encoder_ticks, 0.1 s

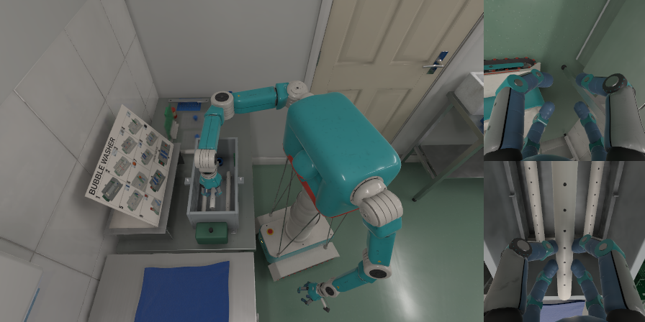R joints 86 30 -69 81 90 -91 -49, 491 -58 970, -1 3 -100, -45 89 3, 23, tips 0 -17 121, 18 0 122, 0 18 122, -18 0 122. L joints -12 24 -32 47 -36 7 -53, 176 371 413, 46 -15 -88, 57 80 16, 40, tips 0 27 123, 26 0 123, 0 -26 123, -26 0 123. Torso joints 441. Base. Camera 534 473 1883, -18 -56 -81, -95 32 -1
3032,2389,1257,2972,3067,1014,1489,23,0,-17,121,18,0,122,0,18,122,-18,0,122,1914,2323,1683,2579,1636,2122,1442,40,0,27,123,26,0,123,0,-26,123,-26,0,123,441,0,0,2048

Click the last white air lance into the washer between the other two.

2995,2381,1225,2969,3040,1070,1484,8,0,9,103,-20,0,89,0,-19,90,18,0,91,1915,2322,1685,2575,1636,2124,1440,39,0,27,123,27,0,123,0,-27,123,-27,0,123,442,0,0,2048
